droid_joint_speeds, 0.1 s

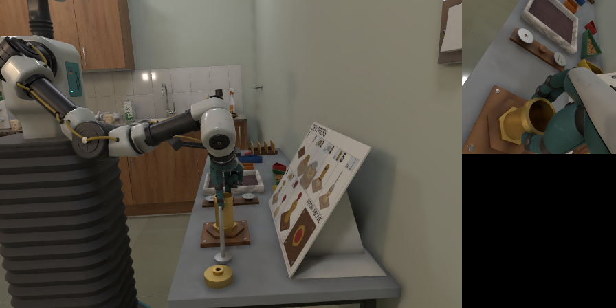R joints 44 18 63 52 -104 -81, 546 -285 99, 0 -1 -100, 12 99 -1, 41, tips 16 18 124, 24 74 125, 6 75 125, -10 40 59, -21 41 54. Torso joints 391. Base. Camera 573 -1049 383, 0 98 -21, 100 -1 -5

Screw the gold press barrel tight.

[-0.86, 0.10, 1.34, -0.39, 0.97, 2.18, 0.72, 0.000, 0.000, 0.000, 0.000, 0.000, 0.000, 0.000, 0.000, 0.000, 0.000, 0.000, 0.000, 0.000, 0.000, 0.000, 0.000, 0.000, 0.000, 0.00]
